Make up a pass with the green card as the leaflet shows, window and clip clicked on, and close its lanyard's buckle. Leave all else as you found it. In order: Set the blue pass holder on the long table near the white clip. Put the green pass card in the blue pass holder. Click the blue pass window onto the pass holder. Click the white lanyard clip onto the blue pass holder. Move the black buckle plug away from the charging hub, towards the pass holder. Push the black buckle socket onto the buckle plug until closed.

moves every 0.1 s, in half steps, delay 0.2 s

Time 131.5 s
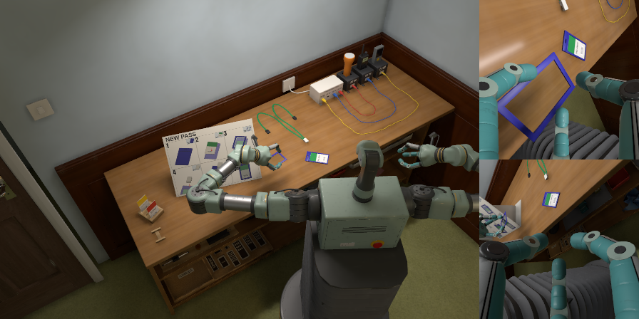C549 R650844543434555552543584466030t500477646i520512646m480511646e729810454 L516862564561563548551423537055t500530645i536484647m465484647e440822478

hold
hold
hold
hold
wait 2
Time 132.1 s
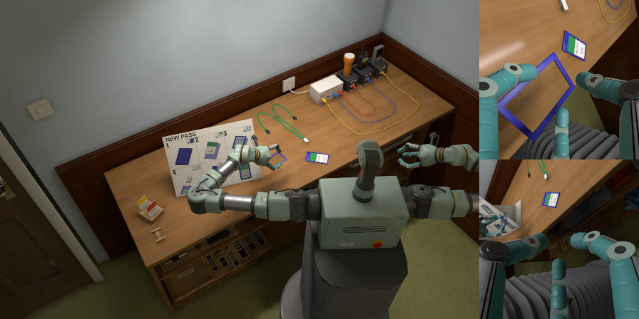C549 R651844543434555552543584466030t500477646i520512646m480511646e729810454 L516862564561563548551423537055t500530645i536484647m465484647e440822478

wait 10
L512500495500504500500
L527504489500508500500
L556510478500518500500
L582518473500526502500
L604524477498536502500
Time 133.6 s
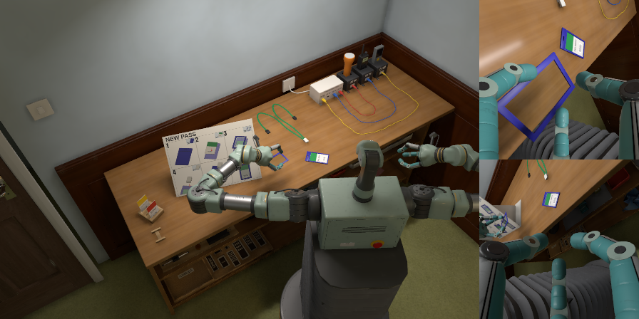C549 R650844543434555552543584466030t500477646i520512646m480511646e729810454 L520863562563563545553423535055t500530645i536484647m465484647e440824480

L614530492498542502500
L616534516498550502500
L615540540498554502500
L609540561498556502500
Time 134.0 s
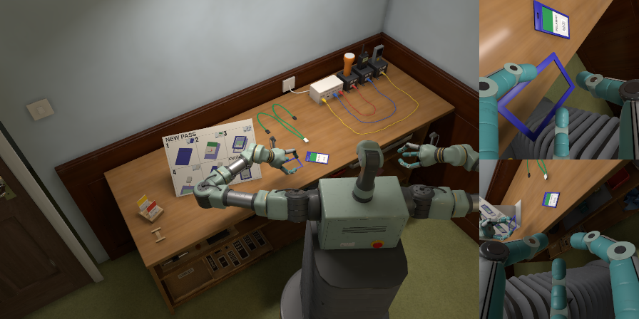C549 R651844543434555552543584466030t500477646i520512646m480511646e729810454 L540868560571565528561424521055t500530645i536484647m465484647e447834496

L598540576498556502500
L578534591500552502500
L559532603500546502500
L539532603500538502500
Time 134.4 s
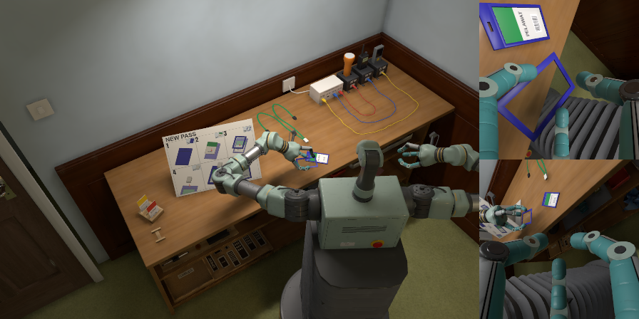C549 R651844543434555552543584466030t500477646i520512646m480511646e729810454 L557875571575566504565424503055t500530645i535484647m465484647e460842515

L526534598500532502500
L516538573502522502500
L513538547502514502500
L508534521
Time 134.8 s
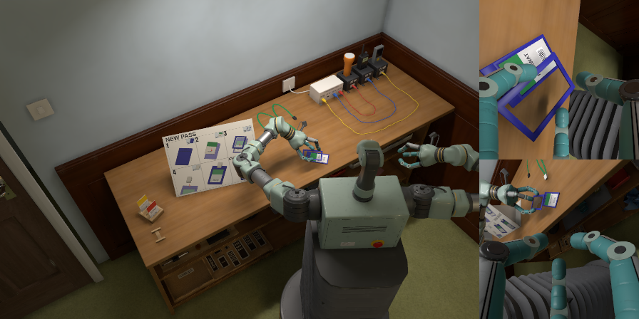C549 R651844543434555552543584466030t500477646i520512646m480511646e729810454 L565882590573566484564425486055t500530645i536484647m465484647e487841538

L505522508
L500512500
hold
hold
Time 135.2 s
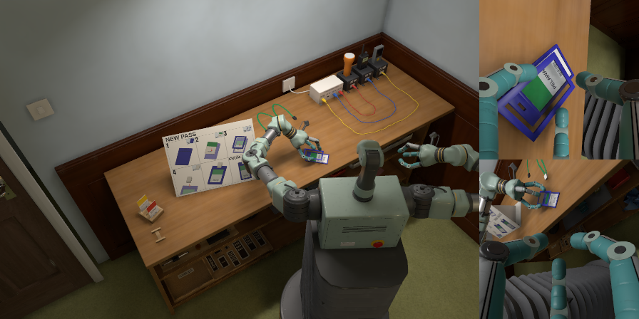C549 R651844543434554552543584466030t500477646i520512646m480511646e729810454 L566887593572566482565425484055t500530645i535484647m465484647e492842540

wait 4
L496498496
hold
hold
hold
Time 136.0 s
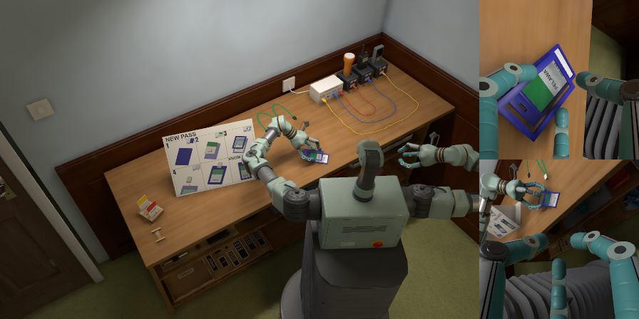C549 R651844543434554552543584466030t500477646i520512646m480511646e729810454 L566888593572567482565426484055t500530645i535484647m465484647e491842540

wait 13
L504498498
L508498495500502500500
L517500494
L523500492
L527502491
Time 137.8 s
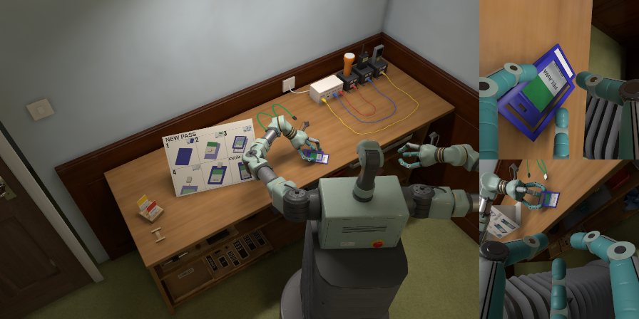C549 R651844543434554552543584466030t500477646i520512646m480511646e729810454 L567888593572567482565425484055t500530645i535484647m465484647e492843540

L525502491502500502500
L519504492
L515504492
L508504495500502500500
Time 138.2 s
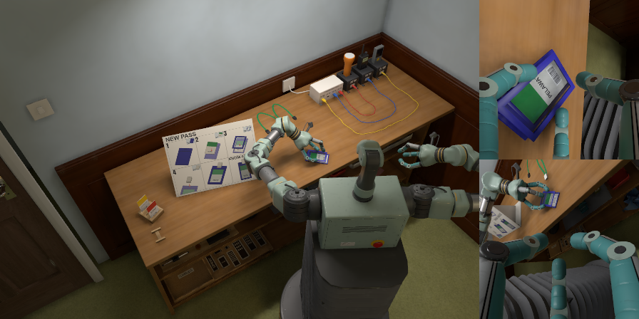C549 R651844543434554552543584466030t500477646i520512646m480511646e729810454 L571889592572567482565426483055t500530645i535484647m465484647e494843541

L502504498
hold
L498502498
hold
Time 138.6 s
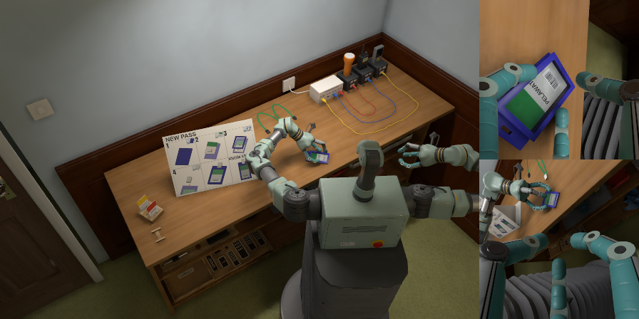C549 R651844543434554552543584466030t500477646i520512646m480511646e729810454 L573890591571567481565426483055t500530645i535484647m465484647e495844541

hold
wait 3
L498498498
L498506498
L496516498
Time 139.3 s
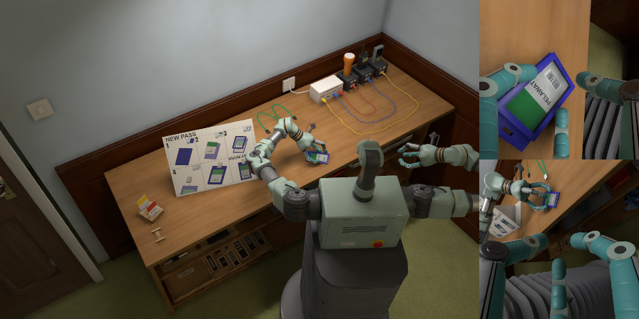C549 R651844543434554552543584466030t500477646i520512646m480511646e729810454 L573891591571567481565426483055t500530645i535484647m465484647e495844541

L496522496
L496526498
L498530496
L500534496
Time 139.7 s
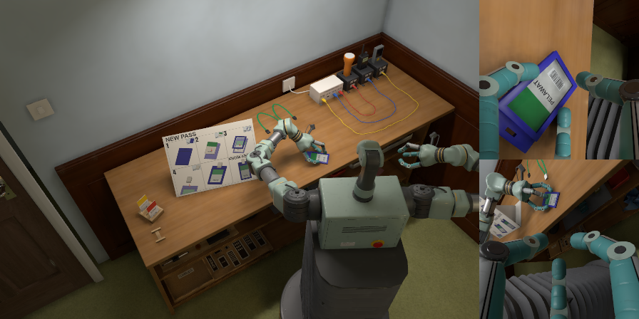C549 R651844543434554552543584466030t500477646i520512646m480511646e729810454 L573892591572567482565426482053t500530645i536488646m465489646e496845541

L500534496
L502536496
L501534494
L503536494i488491500m514491500
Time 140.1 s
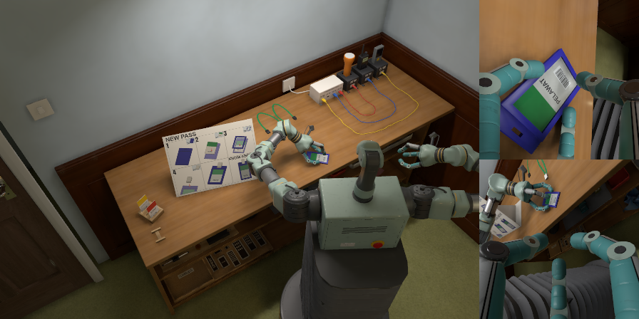C549 R651844542434554552543584466030t500477646i520512646m480511646e729810454 L572894592572567482565426482052t500530645i535495644m464495644e496846541

hold
L505534493
hold
Lm514488501
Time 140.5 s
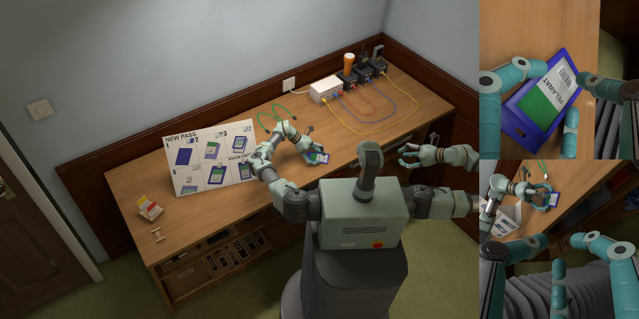C549 R651844542434554552543584466030t500477646i520512646m480511646e729810454 L572896592572567482564426482052t500530645i535498642m463499642e497846541

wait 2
L505512491i491492502m511492502
L505494491t500505501i495490503m507490503
L505476493t500513502i502486504m499486504
L505464493t500517502i508484503m493484503
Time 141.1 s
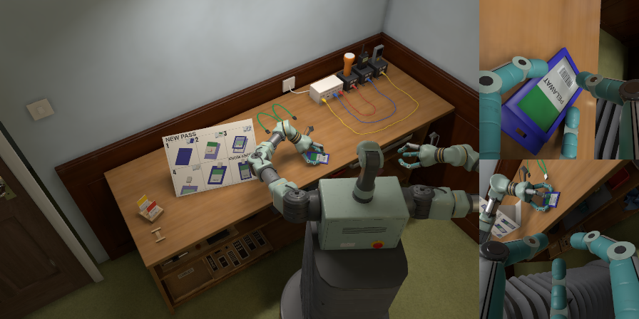C549 R651844542434554552543584466030t500477646i520512646m480511646e729810454 L571896592572567482565426482051t500530645i535498642m464499642e497846541

L501462494t500513501i510486502m491486502
L498464496t500507500i507485501m493485501
L498466496i501492500m498492500
L498466496i499497500m501496500
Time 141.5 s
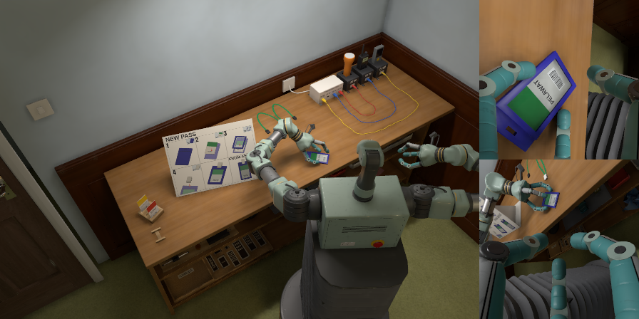C549 R651844543434554552543584466030t500477646i520512646m480511646e729810454 L573890591571568481565426482076t500546647i542481647m458482647e495843541

L500460498
L498456498
L500460498
L498472496
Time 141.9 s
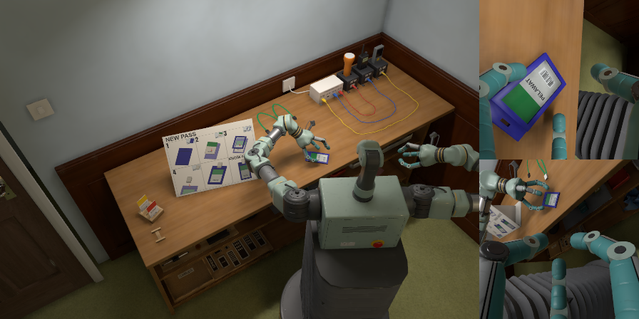C549 R651844543434554552543584466030t500477646i520512646m480511646e729810454 L572884591571568482565426483081t500548647i542476647m458476647e494840542

L498484498
hold
hold
hold
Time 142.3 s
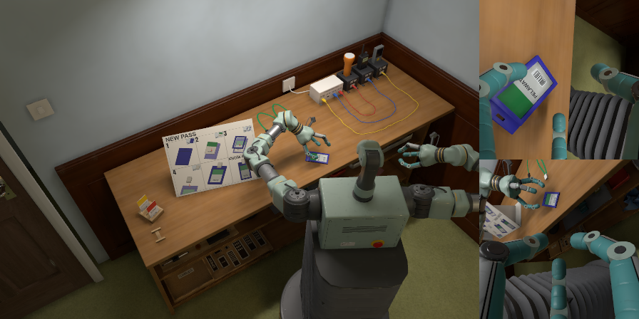C549 R651844543434554552543584466030t500477646i520512646m480511646e729810454 L572880591571568482565426483081t500548647i542476647m458476647e493838542

R499504510 L489494491500496498500
R499514526 L478490482500490498500
R498530559 L454482466502480496500
R494542583 L437472452501470494500
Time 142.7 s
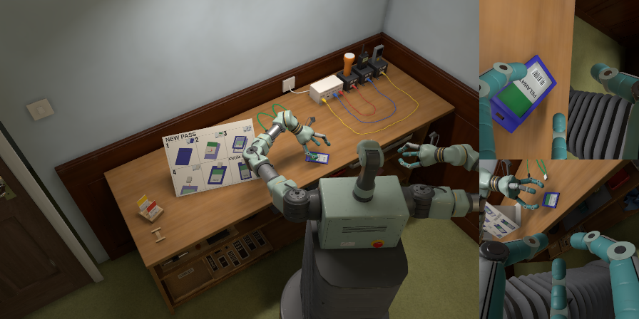C549 R651845544434554552543584466030t500477646i520512646m480511646e729810454 L572879591572567482565426483081t500548647i542476647m458476647e493838542

R484550602 L415464436501462492500
R468552604498504498500 L406458427501456490500
R442546596496508496500 L399456422501454490500
R414538587495512492500 L399456420501454490500
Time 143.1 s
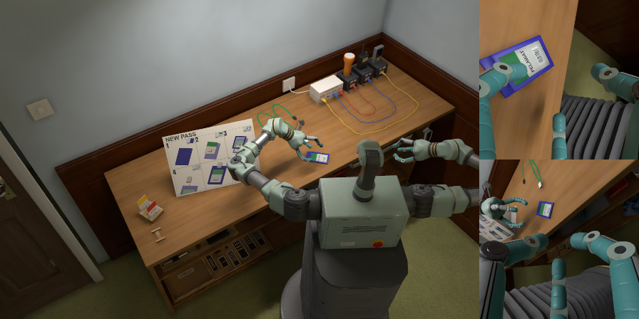C549 R649852559434554551543584466030t500477646i520512646m480511646e729815468 L560875583576565497565424495081t500548647i542476647m458476647e476841531

R391530578493516493500 L399456418501454490500
R379524573493518491500e430544658 L399456420501454490500
R374522569491520493500e415538655 L399456420501452490500
R372520569493520491500 L402456424501454490500
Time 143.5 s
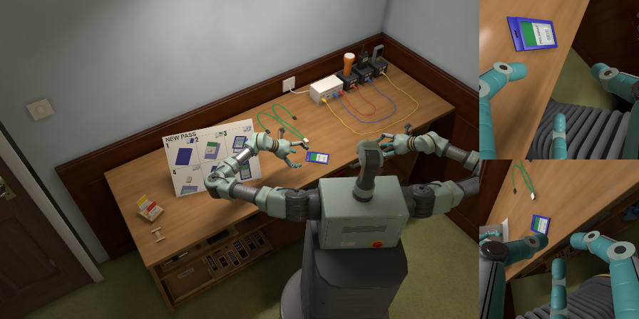C549 R631861577440560553543580458030t500477646i520512646m480511646e721827500 L540866568577560524558420515081t500548647i542476647m458476647e449836500

R372522567493520493500 L412460429501458492500
R372522567491520491500 L425466437501464492500
R372524569491518493500 L445474453499474494500
R372522569491518491500e358508609 L465482469500482496500
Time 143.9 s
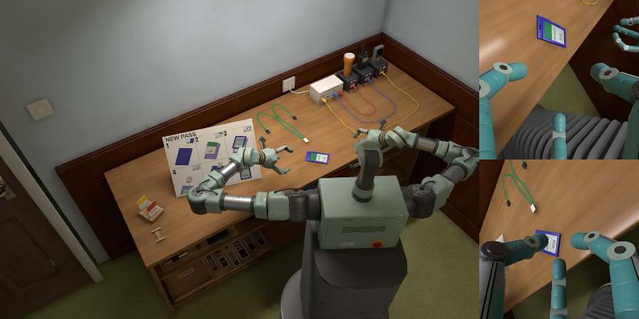C549 R609866589450566556542575449030t500477646i520512646m480511646e701832525 L523859556570555545547417529081t500548647i542476647m458476647e439820473

R374524569491518491500e351500596 L482490484
R374524569491520491500e346494582
R374524567493518493500e344496566
R378524565493518493500 L502496498500500500500
